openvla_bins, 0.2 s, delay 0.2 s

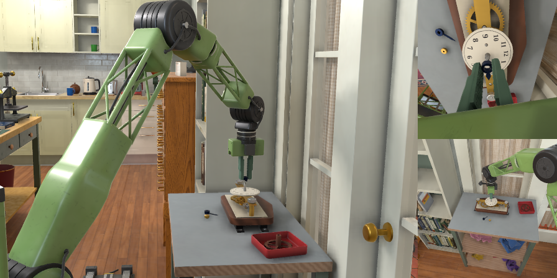R 122 138 1603, -1 99 16, 97 -3 26, 16. Base. Camera 526, 1 -99 -16

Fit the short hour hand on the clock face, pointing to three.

128 135 129 128 128 128 21 128 128 128
